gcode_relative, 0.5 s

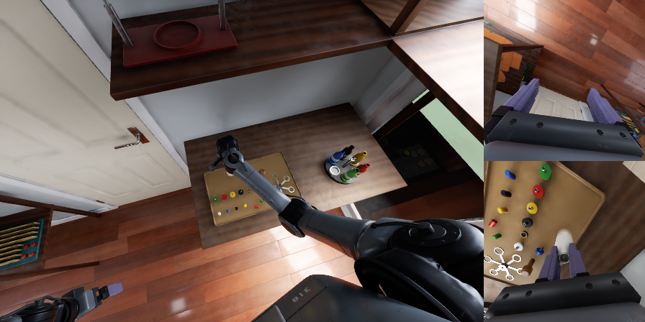R 531 -154 145, 1 0 -100, 91 41 1, 21. L 301 438 252, 0 0 -100, 0 100 0, 94. Base. Head -31 66. Camera 211 -31 944, 35 -22 -91, -52 -85 0

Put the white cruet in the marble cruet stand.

T1 G91 G1 X-55.7 Y-97.5 Z39.9 A0.1 B0.1 C-9.6 S0.3
